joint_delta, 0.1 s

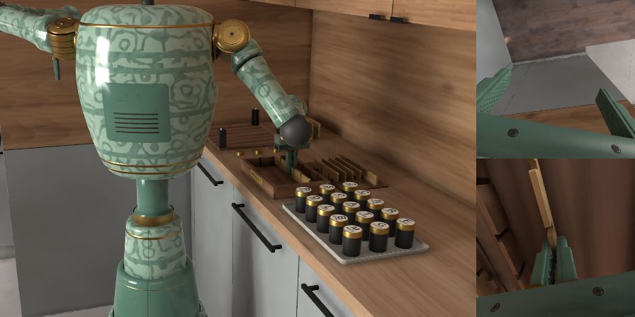R joints -28 35 17 119 77 -116 20, 219 -428 42, 0 -1 -100, -38 93 -1, 5. L joints 114 65 -115 103 130 -102 68, 425 369 303, 0 0 -100, 0 100 0, 110. Torso joints 524. Base. Camera -1687 -367 674, 95 6 -30, 7 -100 1

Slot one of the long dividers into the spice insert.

R502495496492487511490495
